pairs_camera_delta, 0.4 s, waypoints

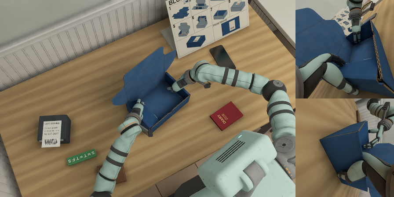R 117 -58 1447, -26 -6 96, -79 58 -18, 4, tips 14 30 104, 18 46 105, 3 47 104. L -32 64 1354, 6 23 97, -13 97 -22, 74, tips 13 4 105, 18 -82 105, 3 -83 105. Base. Camera 1323, -2 -41 -91

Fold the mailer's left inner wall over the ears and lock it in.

R: position x=+0 y=+1 z=+6 rotation rx=+1.6 ry=-2.0 rz=+0.4 grip=-4 thumb thumb_x=+4 thumb_y=+33 thumb_z=-19 index index_x=-3 index_y=-20 index_z=-11 middle middle_x=+1 middle_y=-10 middle_z=-5 | L: position x=+0 y=-1 z=+10 rotation rx=-3.9 ry=-0.4 rz=+9.0 grip=-7 thumb thumb_x=+0 thumb_y=-1 thumb_z=+0 index index_x=+0 index_y=+7 index_z=+1 middle middle_x=+0 middle_y=+1 middle_z=+1 | base forward=+0 left=+0 turn_left=+0.0
